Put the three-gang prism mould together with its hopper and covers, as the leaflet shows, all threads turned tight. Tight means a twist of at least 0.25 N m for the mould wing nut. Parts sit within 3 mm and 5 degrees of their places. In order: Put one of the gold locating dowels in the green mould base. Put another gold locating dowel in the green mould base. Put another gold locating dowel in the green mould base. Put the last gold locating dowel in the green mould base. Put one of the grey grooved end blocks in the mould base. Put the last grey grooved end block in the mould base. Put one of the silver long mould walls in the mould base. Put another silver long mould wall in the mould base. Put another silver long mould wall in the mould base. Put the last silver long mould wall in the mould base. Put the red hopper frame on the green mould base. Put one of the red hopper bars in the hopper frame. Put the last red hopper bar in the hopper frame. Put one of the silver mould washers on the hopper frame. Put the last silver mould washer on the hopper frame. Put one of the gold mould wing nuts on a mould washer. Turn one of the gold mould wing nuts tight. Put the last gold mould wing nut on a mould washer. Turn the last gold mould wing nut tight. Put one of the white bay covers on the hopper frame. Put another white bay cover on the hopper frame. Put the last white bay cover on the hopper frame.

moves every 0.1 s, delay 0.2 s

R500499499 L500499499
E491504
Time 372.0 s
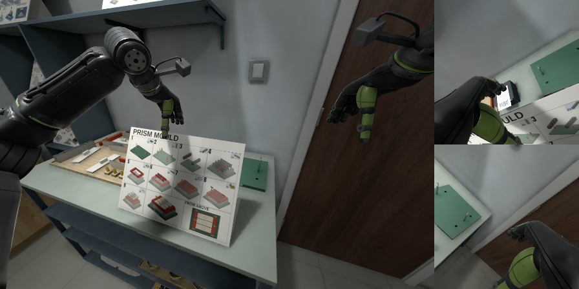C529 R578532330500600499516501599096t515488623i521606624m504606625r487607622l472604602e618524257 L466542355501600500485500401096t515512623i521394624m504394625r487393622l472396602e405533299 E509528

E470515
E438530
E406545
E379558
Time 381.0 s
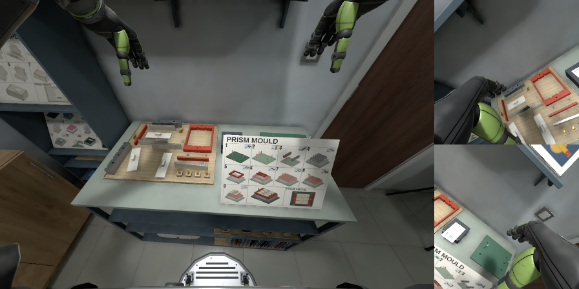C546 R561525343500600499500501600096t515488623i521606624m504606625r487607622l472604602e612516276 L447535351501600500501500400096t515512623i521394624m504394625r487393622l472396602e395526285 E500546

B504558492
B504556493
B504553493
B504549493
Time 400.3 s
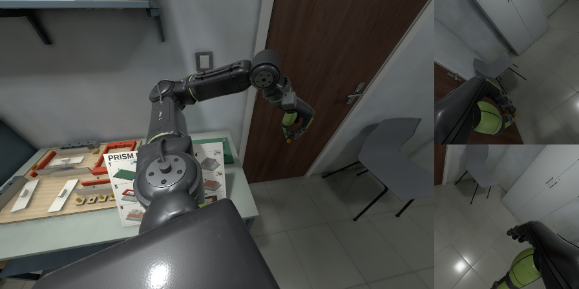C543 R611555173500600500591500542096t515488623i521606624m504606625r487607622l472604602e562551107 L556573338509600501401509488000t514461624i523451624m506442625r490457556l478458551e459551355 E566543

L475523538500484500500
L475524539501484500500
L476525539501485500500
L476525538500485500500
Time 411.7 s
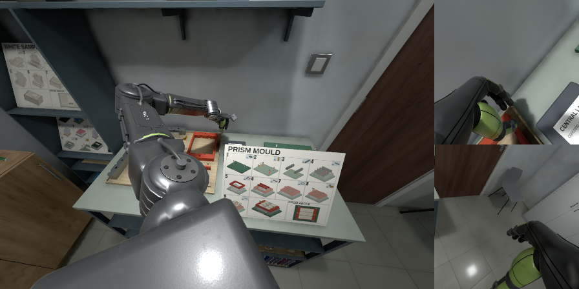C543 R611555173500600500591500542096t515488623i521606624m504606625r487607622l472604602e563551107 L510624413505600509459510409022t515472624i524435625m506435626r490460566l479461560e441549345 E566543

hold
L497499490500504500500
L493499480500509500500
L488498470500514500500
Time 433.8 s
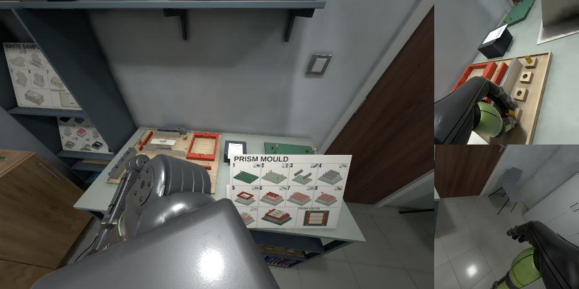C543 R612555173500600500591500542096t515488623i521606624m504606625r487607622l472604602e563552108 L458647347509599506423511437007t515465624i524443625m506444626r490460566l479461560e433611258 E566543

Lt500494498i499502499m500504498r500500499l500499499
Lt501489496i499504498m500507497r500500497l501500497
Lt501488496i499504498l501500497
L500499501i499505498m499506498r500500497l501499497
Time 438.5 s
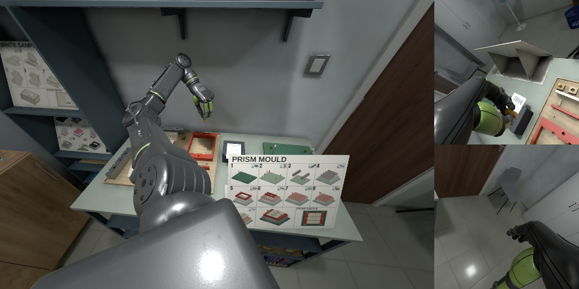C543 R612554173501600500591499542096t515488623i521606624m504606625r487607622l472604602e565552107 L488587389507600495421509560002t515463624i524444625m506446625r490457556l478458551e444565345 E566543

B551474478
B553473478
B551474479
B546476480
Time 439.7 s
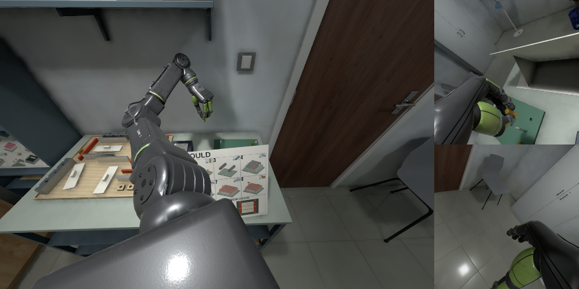C543 R612554173501600500591499541096t515488623i521606624m504606625r487607622l472604602e565552108 L488586389508600495421509560002t515463624i523445625m506446625r490457556l478458551e442565345 E566543

B551481480
B555479479
B554480479
B550482479
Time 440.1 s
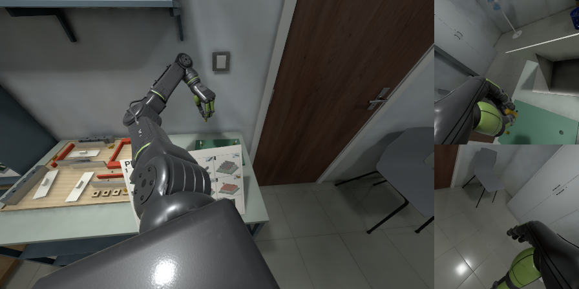C543 R612556173499600500591501542096t515488623i521606624m504606625r487607622l472604602e562551107 L487586389507600495421508560002t515463624i523445625m506446625r490457556l478458551e441565345 E566543

B542484482
B533488487
B521493492
B509497496
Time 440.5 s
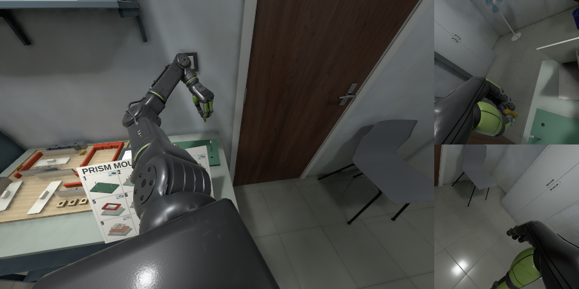C543 R611555173499600500591501542096t515488623i521606624m504606625r487607622l472604602e560552107 L486586389507600495421508560002t515463624i523445625m506446625r490457556l478458551e437565344 E566543

hold
hold
hold
hold
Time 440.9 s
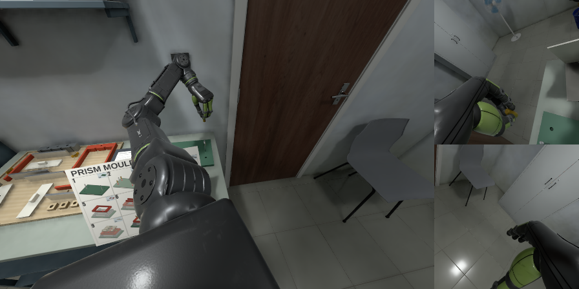C543 R611555173500600500591500542096t515488623i521606624m504606625r487607622l472604602e563552107 L487586389507600495421509560002t515463624i523445625m506446625r490457556l478458551e442565345 E566543

hold
hold
hold
hold
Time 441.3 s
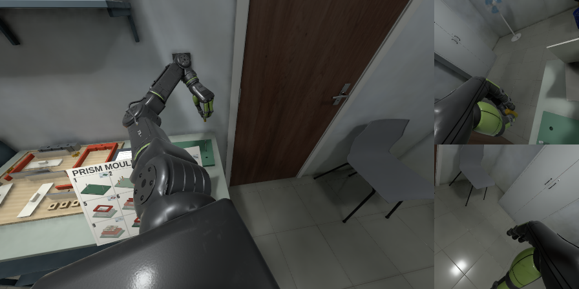C543 R611555173500600500591500542096t515488623i521606624m504606625r487607622l472604602e562552107 L487586389507600495421508560002t515463624i523445625m506446625r490457556l478458551e441565345 E566543

L499487499e501493502
L499480500e500486502
L500502499e497495500
L499531499e495512496
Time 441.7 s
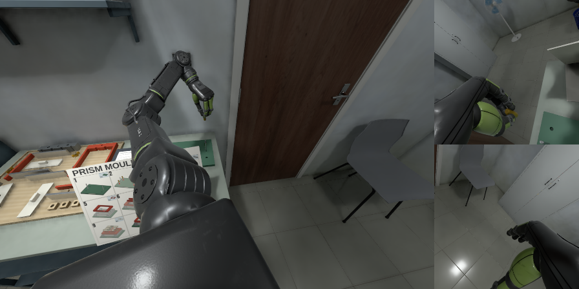C543 R611555173500600500591500542096t515488623i521606624m504606625r487607622l472604602e563552107 L487582389507600495421509560002t515463624i523445625m506446625r490457556l478458551e441562345 E566543

L499546499t500490497e494518494
L499550500500501500500t500488496m500505498
L499551500t501487495i498509496m500506497
L499551499t501485495i498510496m500507497
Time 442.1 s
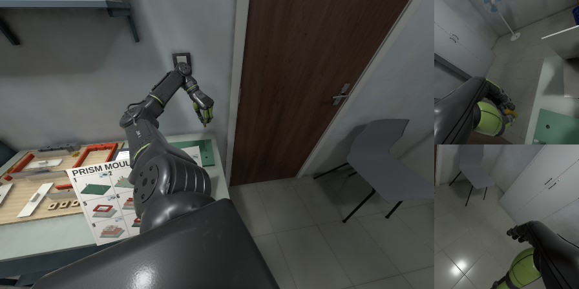C543 R612555173500600500591500542096t515488623i521606624m504606625r487607622l472604602e563552107 L486603389507600495421508561002t515463624i523445625m506446625r490457556l478458551e439567343 E566543

L500551499
L500550499e502505501
L500549499e504504502
L500545499e507506504
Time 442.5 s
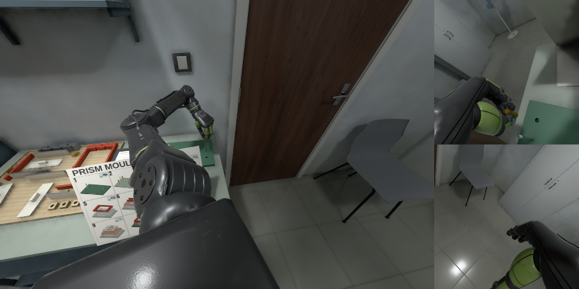C543 R611555173500600500591500542096t515488623i521606624m504606625r487607622l472604602e563552107 L486623389507600494421509561002t515462624i524445625m506446625r490457556l478458551e439571342 E566543

L500534499
L500522500
L500511500
Lt501488496i498508497m500505497
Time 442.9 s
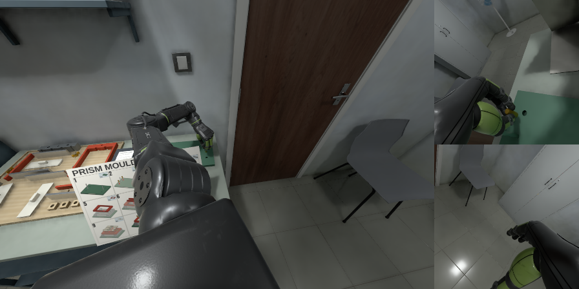C543 R611555173500600500591500542096t515488623i521606624m504606625r487607622l472604602e562552107 L486639389507600495421509561002t515462624i524445625m506446626r490457556l478458551e442574343 E566543

Lt500490497i498507498m500504498
Li498507497
L501499498
L502502493501500500500
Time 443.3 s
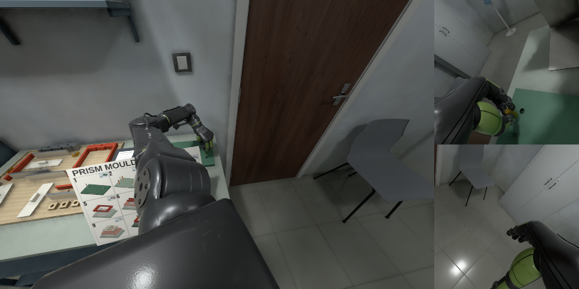C543 R611555173500600500591500542096t515488623i521606624m504606625r487607622l472604602e562552107 L486640389507600495421509561003t515463624i523445625m506446625r490457556l478458551e442574343 E566543

L502505489503500500500
L501507490
L501507494
L501505497
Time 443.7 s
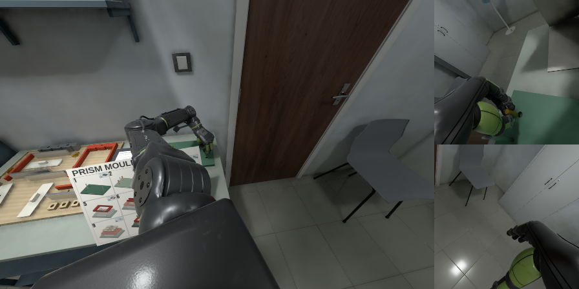C543 R612555173500600500591500542096t515488623i521606624m504606625r487607622l472604602e563552107 L487643386507600498421507561003t515463624i523445625m506446625r490457556l478458551e439576340 E566543

hold
L501499500501500499500
hold
L500499499500500500500
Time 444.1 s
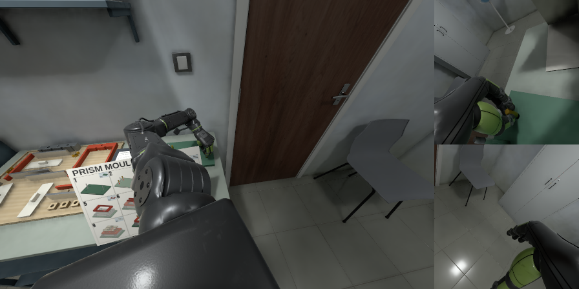C543 R611555173500600500591500542096t515488623i521606624m504606625r487607622l472604602e562552107 L487644385507600498421507561003t515463624i523445625m506446625r490457556l478458551e438577340 E566543

hold
L500499500
L499500501
L500501500
L500503499
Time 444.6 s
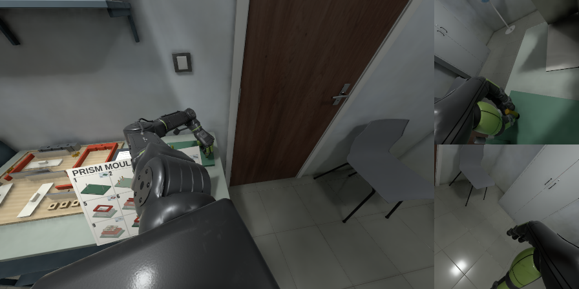C543 R611555173500600500591500542096t515488623i521606624m504606625r487607622l472604602e563552107 L487644386508600498421507561003t515463624i523445625m506446625r490457556l478458551e438577340 E566543

L500504499
L500504500
L501504500
L501504499
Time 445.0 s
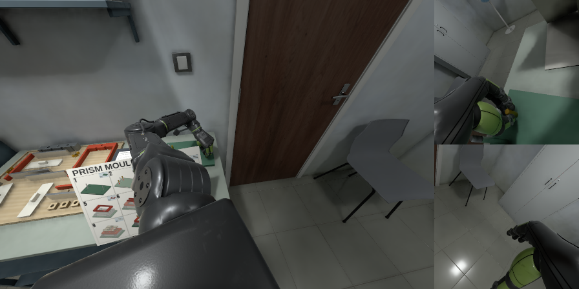C543 R611555173500600500591500542096t515488623i521606624m504606625r487607622l472604602e562552107 L486646386508600498421507561003t515463624i523445625m506446625r490457556l478458551e439578340 E566543

L500504499
L500503499
hold
L500501500t502488495m500505497
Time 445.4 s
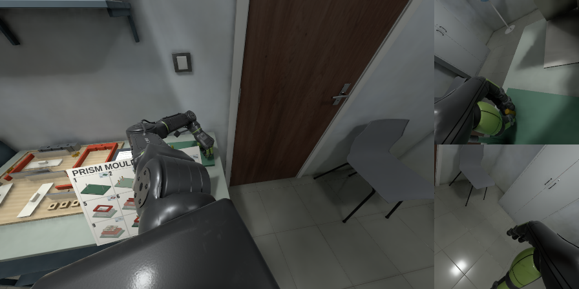C543 R611555173500600500591500542096t515488623i521606624m504606625r487607622l472604602e563552107 L487648386508600498421507561002t515463624i523445625m506446625r490457556l478458551e440578340 E566543

Lt502486495i498508497m500506497e501497502
Lt502485495i498510497m500507497
hold
Lt501489496i499508497m500505497
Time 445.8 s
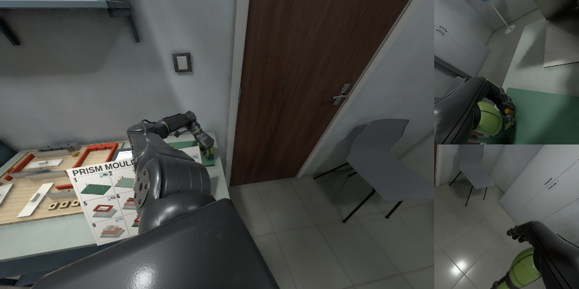C543 R611555173500600500591500542096t515488623i521606624m504606625r487607622l472604602e562552107 L487648386508600498421507561002t515462624i523444625m506446625r490457556l478458551e440578341 E566543

Lt500496499i499502499m500502499
Lt500501500i499498500m500499500
Lt500503500i500496500m500497500
Lt500505500i500495500m500495500
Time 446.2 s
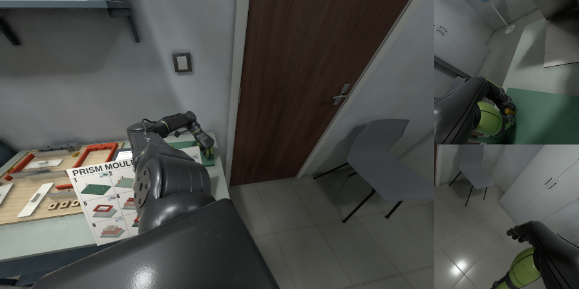C543 R611555173500600500591500542096t515488623i521606624m504606625r487607622l472604602e562552107 L487648386508600498421507561003t515463624i524444625m506445625r490457556l478458551e440578341 E566543

L500500499t500509500i500492500m500488500r500502504l500502503
Lt500506500i500494500m500489500l501503505
Lm500495500r500502507l500501503
L500498500r500500504l501501505
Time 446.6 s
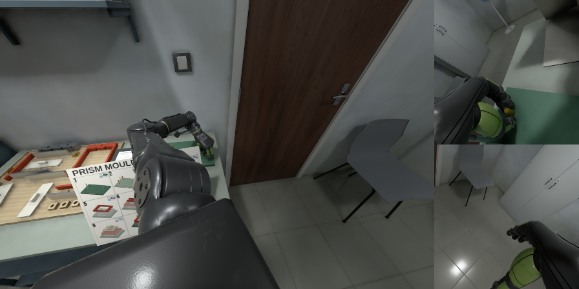C543 R611555173500600500591500542096t515488623i521606624m504606625r487607622l472604602e562552107 L487649386508600498421507561021t515471624i523435625m506434625r490459559l478460554e440578340 E566543

L500494500r500500504
L501488500m500501500l501501504
L501484499r500500502
L501480499
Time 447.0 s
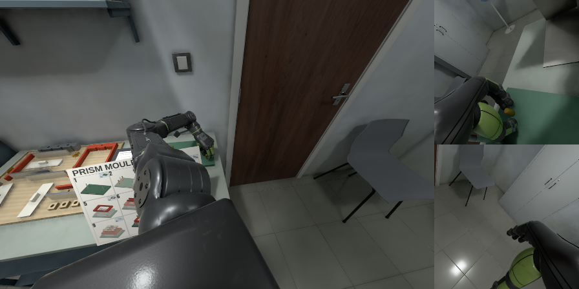C543 R611555173500600500591500542096t515488623i521606624m504606625r487607622l472604602e562552107 L486647386508600498421507561022t515472624i524435625m506434625r490459564l479461558e439577340 E566543

L502471500r500501501
L506462501r500501501
L517460502e502496503
L528462504
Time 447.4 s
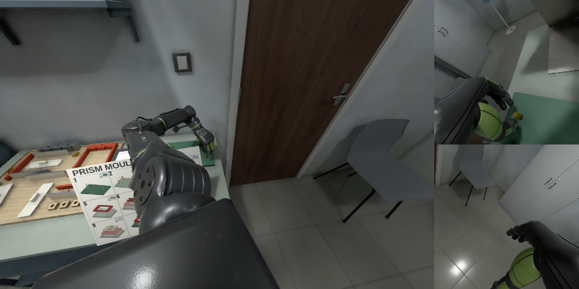C543 R612555173500600500591500542096t515488623i521606624m504606625r487607622l472604602e563552107 L488634386508600498421507561022t515472624i524435625m506435625r490460566l479461560e437574339 E566543

L536465506
L540469506
L542471506
L541472506
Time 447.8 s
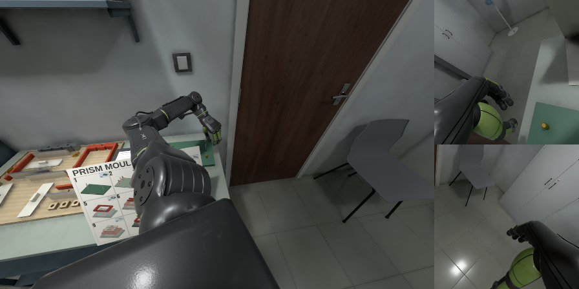C543 R611555173500600500591500542096t515488623i521606624m504606625r487607622l472604602e563552107 L500620388507600498421507561022t515472624i524435625m506435625r490460566l479461560e443569345 E566543

L538473506
L535475505
L527480504
L518486502
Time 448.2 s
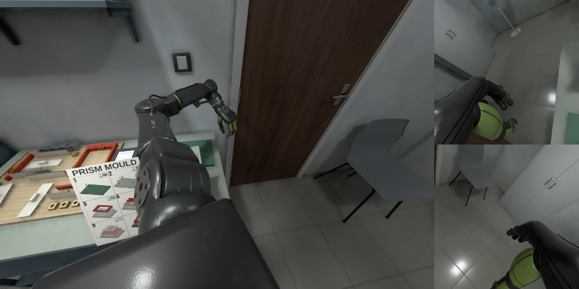C543 R611555173500600500591500542096t515488623i521606624m504606625r487607622l472604602e562552107 L519607391507600497421507561022t515472624i524435625m506435625r490460566l479461560e453556352 E566543

L508493501
L502497500
hold
hold
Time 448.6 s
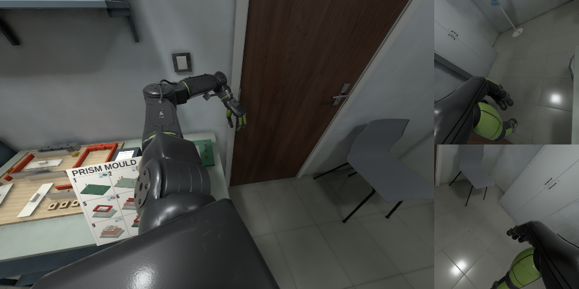C543 R611555173500600500591500542096t515488623i521606624m504606625r487607622l472604602e562552107 L524604392507600498421507561022t515472624i524435625m506435625r490460566l479461560e457551354 E566543

hold
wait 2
L500498499
L501497499501500500500
L503496499501499501500
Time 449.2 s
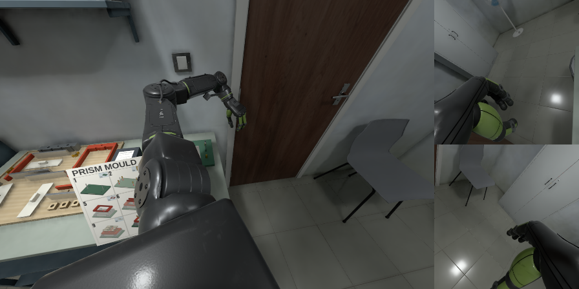C543 R611555173500600500591500542096t515488623i521606624m504606625r487607622l472604602e562552107 L524603392507600498421507561022t515472624i524435625m506435625r490460566l479461560e457551354 E566543

L505495499501499501500
L506493499501499501500
L506491499502499502500
L506490500502498502500
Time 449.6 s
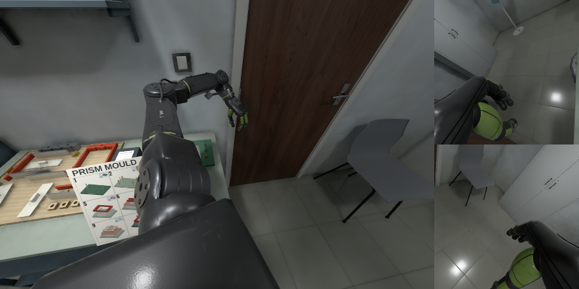C543 R611555173500600500591500542096t515488623i521606624m504606625r487607622l472604602e562552107 L526601392506600500420505560022t515472624i524435625m506435625r490460566l479461560e458550354 E566543

L506488500502497502500e503491500
L506487500503497502500e503487500
L505485501503497502500e501489499
L503484502503496502500e500491499
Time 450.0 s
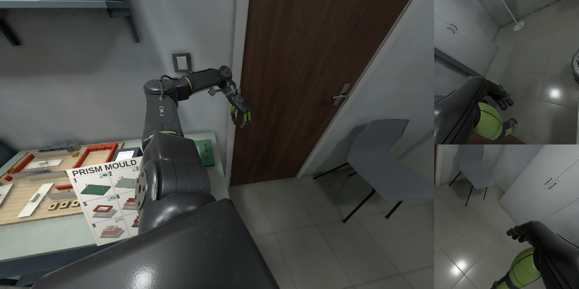C543 R611555173500600500591500542096t515488623i521606624m504606625r487607622l472604602e562551107 L528596392502600504418500557022t515472624i524435625m506435625r490460566l479461560e459546354 E566543

L502482502504495502500e498488498
L501481503504494502500e498485497
L498480504504493502500e496485496
L495480504504491502500e493486495
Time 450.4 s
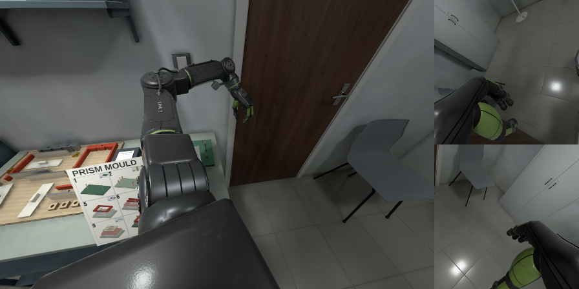C543 R611555173500600500591500542096t515488623i521606624m504606625r487607622l472604602e562552107 L529589394498600509413494549022t515472624i524435625m506435625r490460566l479461560e458541353 E566543

L493479505504491502500e492486494
L490479506504490501500e490487493
L487480507504489501500e489486492
L484481506503488500500
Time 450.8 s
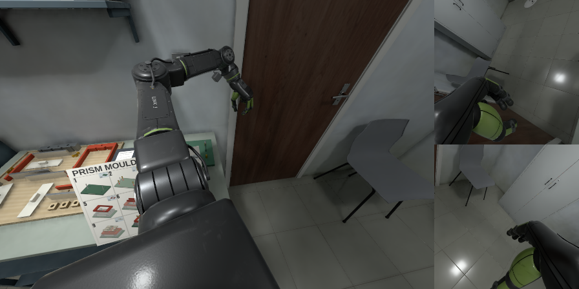C543 R611555173500600500591500542096t515488623i521606624m504606625r487607622l472604602e562551107 L525580397495599514407490535022t515472624i524435625m506435625r490460566l479461560e455535351 E566543

L481481506503488499500
L479483506503487499500e483491489
L477486506502486499500e482494489
L476488505501487498500e481497488
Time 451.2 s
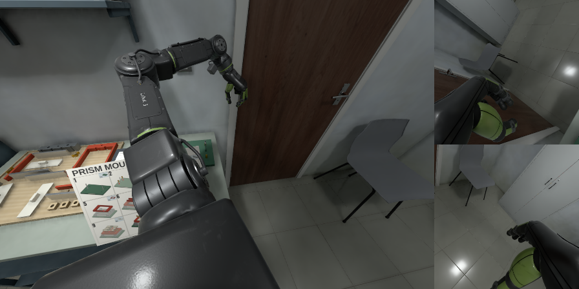C543 R611555173500600500591500542096t515488623i521606624m504606625r487607622l472604602e562552107 L518574400493598517402490518022t515472624i524435625m506435625r490460566l479461560e448530346 E566543

L474490505500487497500e481499488
L474494504499486497500e481502488
L475496503499486497500e481502487
L476499502499487496500e481506488
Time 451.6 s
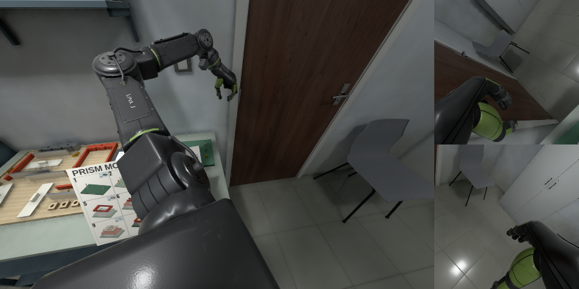C543 R611555173500600500591500542096t515488623i521606624m504606625r487607622l472604602e562552107 L506570402494599515400494497022t515472624i524435625m506435625r490460566l479461560e439530341 E566543

L477501501498488496500e482508488
L479503500497489496500e484508489
L481505500497490496500e485509489
L483506499497491495500e486511490
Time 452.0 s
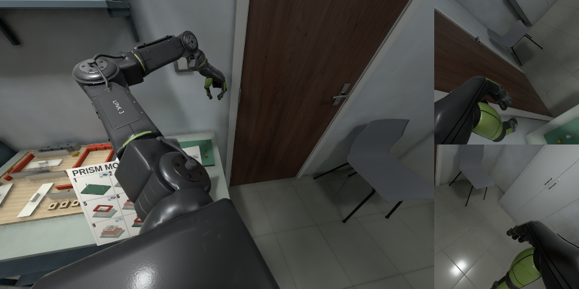C543 R611555173500600500591500542096t515488623i521606624m504606625r487607622l472604602e563552107 L496571403498599511402500479022t515472624i524435625m506435625r490460566l479461560e431533335 E566543

L486506498497492496500e488510491
L488506498497493496500e490509492
L490506499497494496500e492509494
L493506498498495497500e494508496
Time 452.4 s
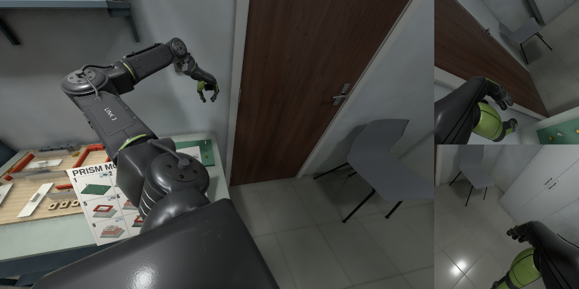C543 R612555173500600500591500542096t515488623i521606624m504606625r487607622l472604602e563551107 L489574402505600506407506465022t515472624i524435625m506435625r490460566l479461560e426537331 E566543

L495505498498496498500e495506496
L496504498498497498500e496505497
L498502499499498499500e497503497
Le499502499
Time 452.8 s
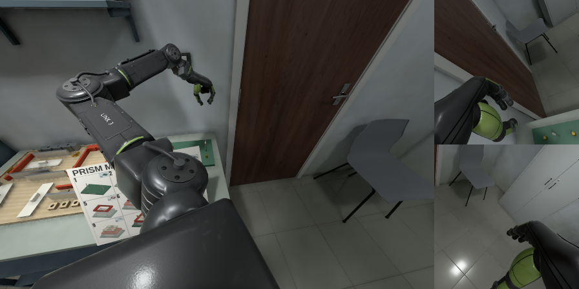C543 R612555173500600500591500542096t515488623i521606624m504606625r487607622l472604602e563552107 L487577402508600503409509460022t515472624i524435625m506435625r490460566l479461560e424541329 E566543

L501500499
hold
hold
L500499500
B496499504
